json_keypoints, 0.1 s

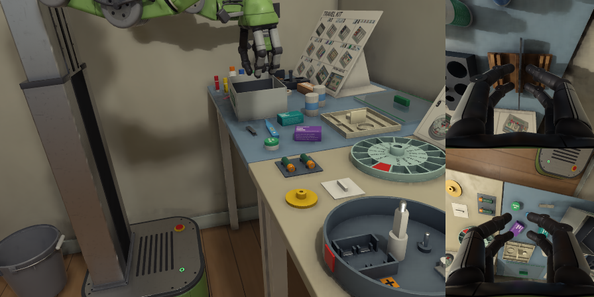R 434 -339 997, 0 0 -100, -22 97 0, 24, tips 18 -20 147, 18 20 147, -18 20 147, -18 -19 146. L 627 303 846, 0 0 -100, -11 99 0, 18, tips 18 17 146, 18 -16 147, -18 -17 147, -18 17 146. Base. Camera 246 -1069 1147, 10 91 -41, 98 -16 -11
{"right": {"points": [433.6, -339.5, 1117.3, 438.9, -360.6, 997.2, 429.0, -317.5, 997.4], "thumb": [18.4, -20.2, 146.7], "index": [18.4, 20.0, 146.6], "middle": [-18.4, 20.0, 146.6], "ring": [-18.4, -19.3, 146.4]}, "left": {"points": [627.0, 302.3, 966.4, 625.3, 321.6, 846.5, 629.5, 284.2, 846.3], "thumb": [18.4, 17.1, 146.3], "index": [18.4, -16.4, 147.0], "middle": [-18.4, -16.9, 146.7], "ring": [-18.4, 16.7, 146.5]}, "base": [0.0, 0.0, 0.000]}

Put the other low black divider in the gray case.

{"right": {"points": [433.7, -339.6, 1117.2, 439.1, -360.7, 997.1, 429.1, -317.2, 997.3], "thumb": [18.4, -20.7, 146.2], "index": [18.4, 20.3, 146.7], "middle": [-18.4, 20.3, 146.7], "ring": [-18.4, -19.6, 146.5]}, "left": {"points": [627.0, 302.3, 966.5, 625.8, 318.5, 846.6, 629.3, 287.4, 846.5], "thumb": [18.4, 13.1, 146.3], "index": [18.4, -10.4, 147.0], "middle": [-18.4, -11.9, 146.7], "ring": [-18.4, 11.7, 146.5]}, "base": [-0.1, -0.1, 0.000]}
